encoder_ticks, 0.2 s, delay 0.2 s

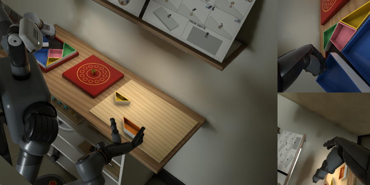R joints -30 17 54 140 -77 62 -114, 354 -316 406, 53 84 13, 82 -48 -31, 96, tips 17 -13 122, 29 106 123, 6 107 125, -18 107 121. L joints 78 124 -133 99 65 4 -12, 333 737 90, 8 56 -83, -95 30 12, 0, tips 17 -38 123, 24 -52 125, 6 -51 124, -14 -43 56. Torso joints 661. Base. Camera -78 -1035 1399, 39 61 -69, 89 -44 12
1710,2247,2660,3641,1172,2752,756,96,17,-13,122,29,106,123,6,107,125,-18,107,121,2936,3460,532,3178,2793,2090,1907,0,17,-38,123,24,-52,125,6,-51,124,-14,-43,56,661,0,0,2048

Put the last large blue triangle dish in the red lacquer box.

1710,2247,2660,3640,1172,2752,756,96,17,-13,122,29,106,124,6,107,125,-18,107,121,2816,3418,601,3148,2728,2154,1989,0,22,-76,101,22,-28,112,6,-36,115,-13,-43,56,661,0,0,2048
